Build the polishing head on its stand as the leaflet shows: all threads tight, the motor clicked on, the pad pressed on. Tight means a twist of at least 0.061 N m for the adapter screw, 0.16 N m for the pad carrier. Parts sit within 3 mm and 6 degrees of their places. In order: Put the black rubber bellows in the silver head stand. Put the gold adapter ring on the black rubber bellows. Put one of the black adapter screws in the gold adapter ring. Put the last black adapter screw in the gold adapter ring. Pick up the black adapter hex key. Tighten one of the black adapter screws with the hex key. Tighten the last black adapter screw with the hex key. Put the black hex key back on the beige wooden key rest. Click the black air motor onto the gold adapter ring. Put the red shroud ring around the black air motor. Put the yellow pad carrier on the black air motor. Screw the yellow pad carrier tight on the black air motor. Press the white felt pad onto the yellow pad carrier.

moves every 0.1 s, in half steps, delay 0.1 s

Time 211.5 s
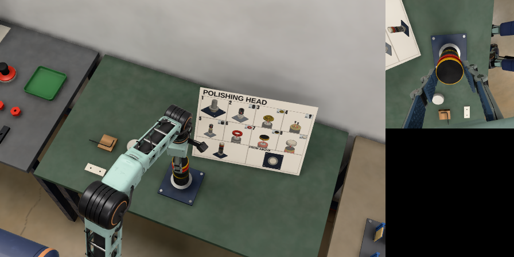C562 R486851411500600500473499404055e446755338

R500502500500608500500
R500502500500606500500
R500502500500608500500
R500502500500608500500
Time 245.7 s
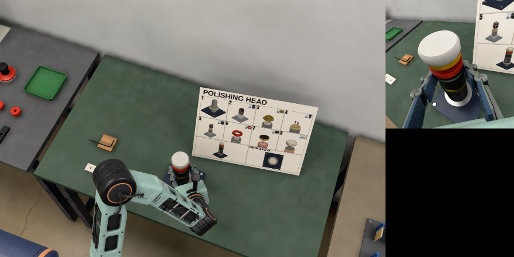C562 R487867409475551582596500530055e449763355

R500500500
R500496500
hold
hold
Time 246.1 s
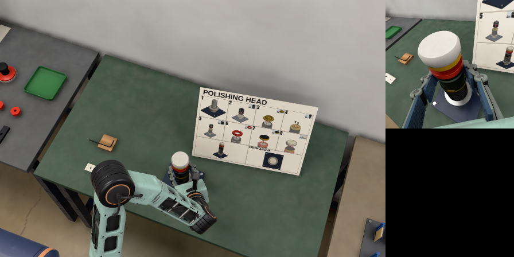C562 R487866409475553581596500530055e448762354

R500498500
R502500499501500502525
hold
hold
hold
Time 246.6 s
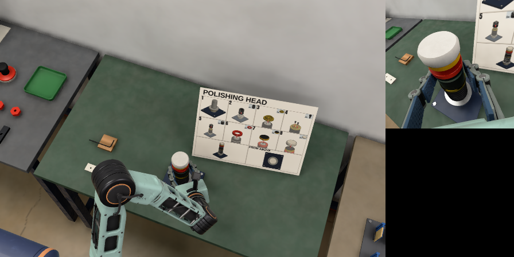C562 R487866409475552581595500530065e449762354

hold
hold
hold
hold
R498478501493500498500
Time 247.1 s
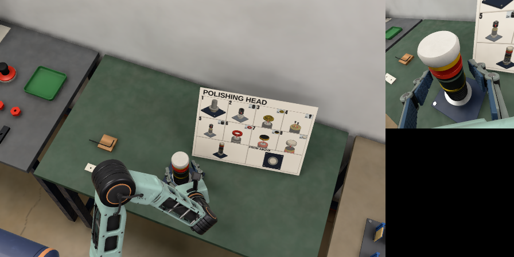C562 R487866409475552581596500530080e449762354

R497452500485500494497e454458427
R497434497479500493497e450452396
R500428500478500495497e467456373
R503438500482500494500e492470378
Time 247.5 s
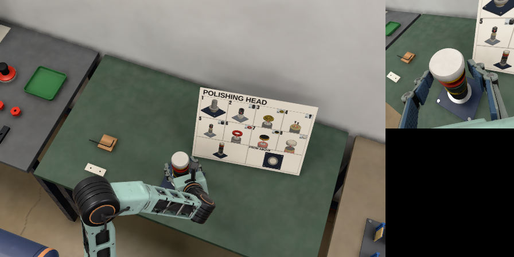C562 R486855409476563574595501530077e441755340

R504452499488500494500
R503474500493502498500
hold
hold
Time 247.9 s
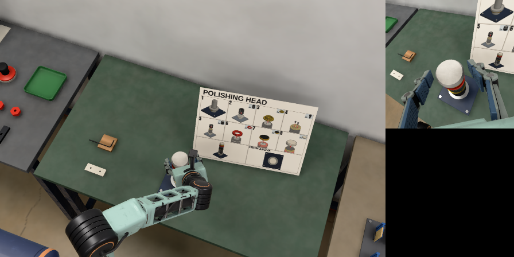C562 R487847409479569569596500529077e442750319

hold
R497502500500500500488
R496502501
R497502503
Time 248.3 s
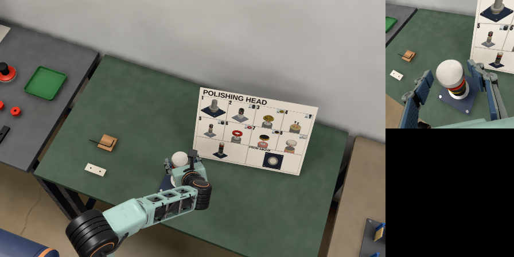C562 R487847409479569569596500529072e442750318

hold
hold
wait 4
R500500500500500500491
hold
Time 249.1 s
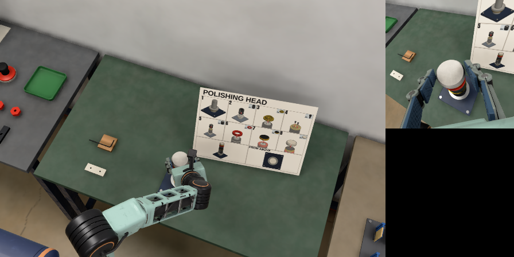C562 R486847409479569569596500529065e442750318

hold
hold
hold
R500500500500500500496
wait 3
R500498500
hold
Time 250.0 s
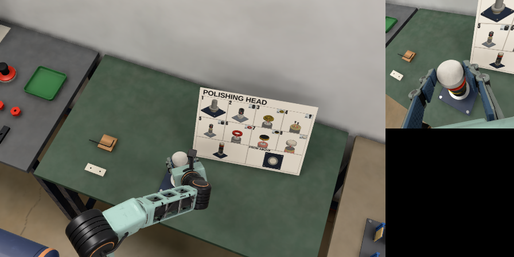C562 R486847409479569569596500529059e442750318

hold
hold
R502496499500500500517
hold
hold
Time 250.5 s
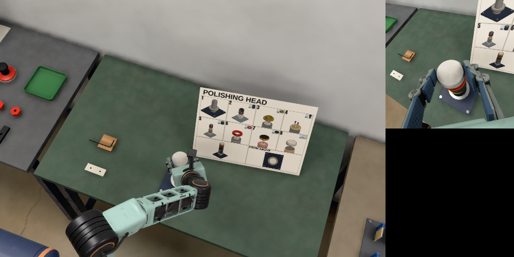C562 R486847409479569569596500529059e442750318

R500502500
hold
hold
hold
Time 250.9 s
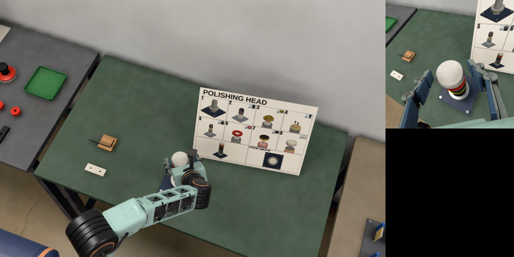C562 R487847409479569569596500529076e442750318

hold
R500500500500500500479
hold
hold
hold
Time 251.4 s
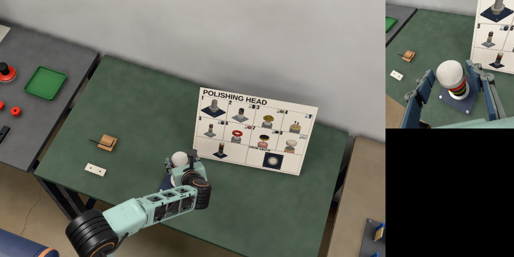C562 R487847409479569569596500529064e442750318

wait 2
R500500500500500500495
R500498500
R500496500
hold
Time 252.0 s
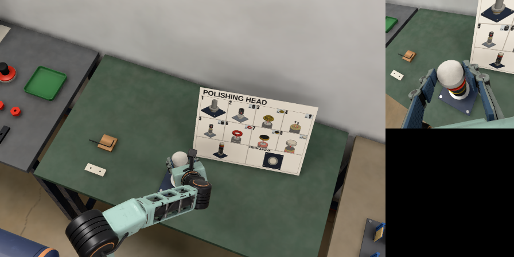C562 R486847409479569569596500529059e442750318

hold
hold
hold
hold
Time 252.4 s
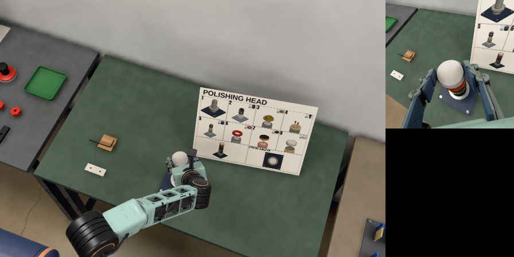C562 R487847409479569569596500529059e442750317

hold
hold
R500490500
R501482502
hold
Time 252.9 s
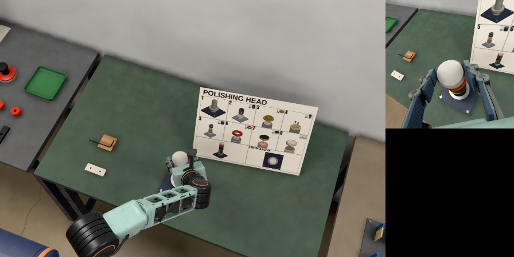C562 R486846409479569569596500529059e443750315

R500502500
R498508501
R500510500
hold
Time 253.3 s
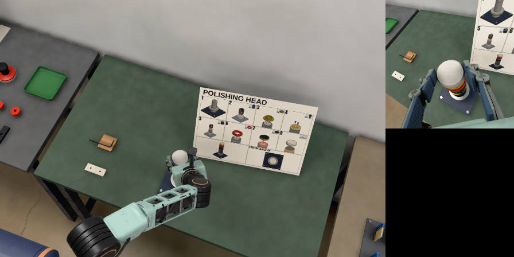C562 R486845410479569569596500529059e443750315

R500504500
hold
hold
hold
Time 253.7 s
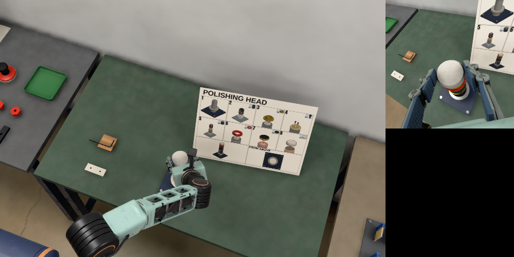C562 R487846410479569569596500529059e442750316

R500502500
R500504500
R500506500
R500506500
R500504500
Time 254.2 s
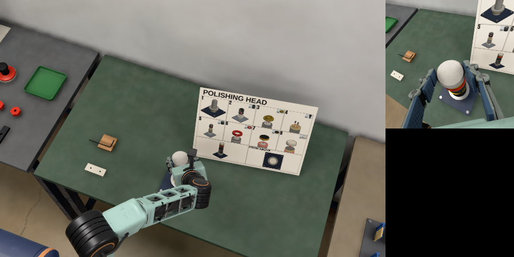C562 R487847410479569569596500529059e442750318

R500504500
R500506500
R500508500
hold
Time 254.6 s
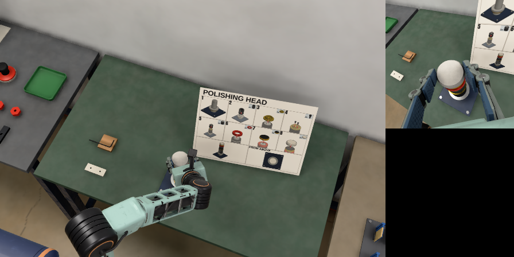C562 R487847410479569569596500529059e441750319

hold
hold
R500504500
R500498500
hold
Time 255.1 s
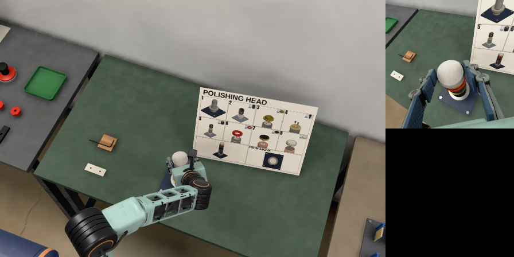C562 R487847410479569569596500529059e441750319

hold
hold
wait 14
R500500500500500500517
hold
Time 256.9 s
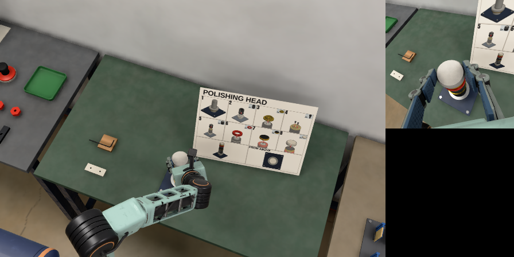C562 R487847410479569569596500529059e442750318

hold
hold
hold
hold
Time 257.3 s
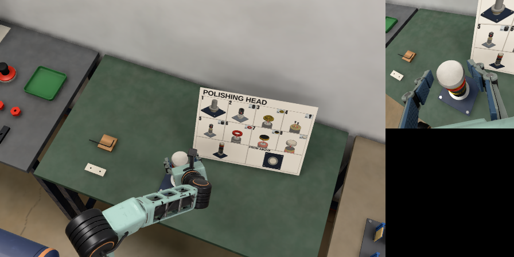C562 R487847410479569569596500529076e442750318

hold
R500498500
hold
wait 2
R501482492
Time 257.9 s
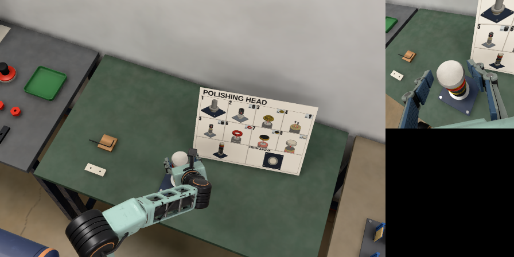C562 R487847410479569569596500529076e442750318

R505466481e537502409
R511454463
R516450453
R517450448
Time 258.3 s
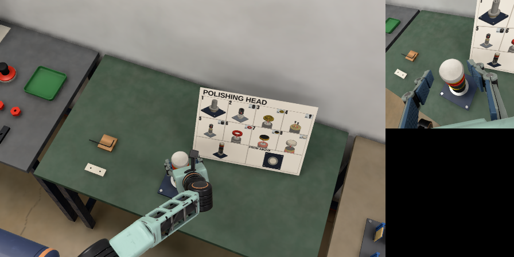C562 R488839404479569569596500529076e448751302

R514460450
R512470457
R508480468
R503490485
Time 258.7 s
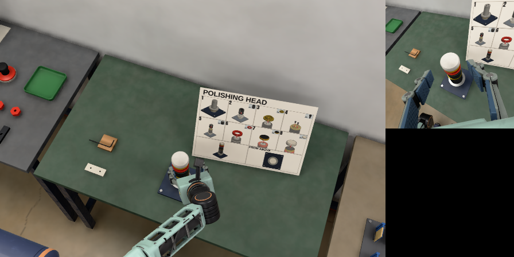C562 R491831394479569569596500529076e447754287

R502496496
hold
hold
hold
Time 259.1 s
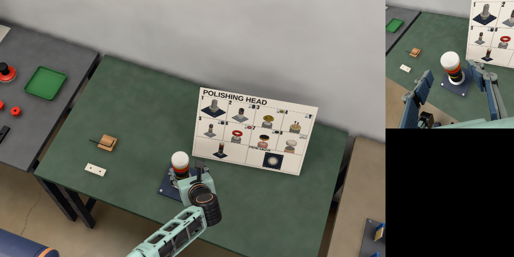C562 R492830393479569569596500529076e447754286

hold
hold
hold
hold
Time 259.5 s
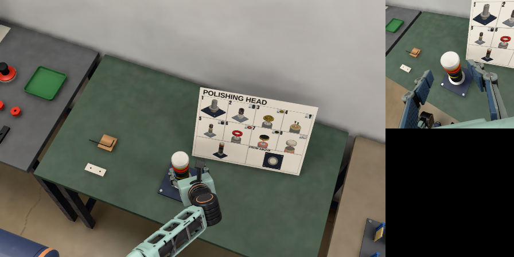C562 R492830393479569569596500529076e447754286

hold
hold
hold
hold
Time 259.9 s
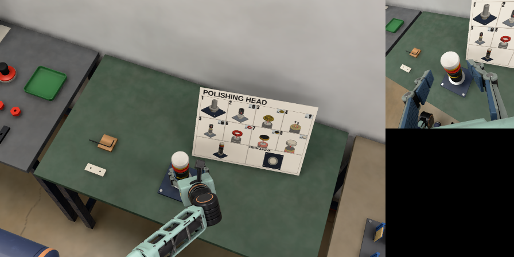C562 R492830393479569569596500529076e447754286

done
